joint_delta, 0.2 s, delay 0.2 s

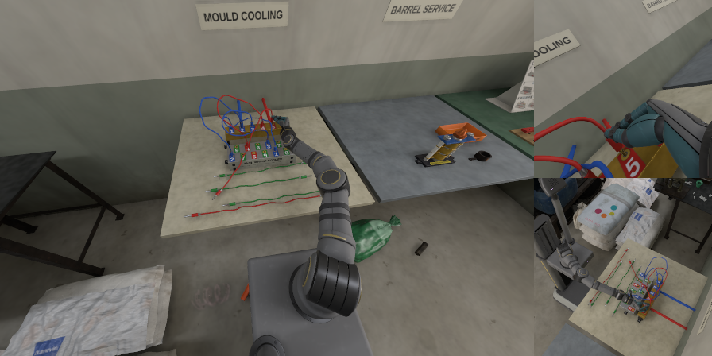R joints 30 86 64 49 -22 -16 40, 811 -14 143, 75 65 -13, 65 -76 1, 0, tips 27 34 105, 22 44 106, 5 45 105. Torso joints 558. Base. Head -9 52. Camera 13 145 674, 62 -9 -78, -15 -99 0

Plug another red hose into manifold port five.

R487485485495531506491517t495488499i500514499m500512500
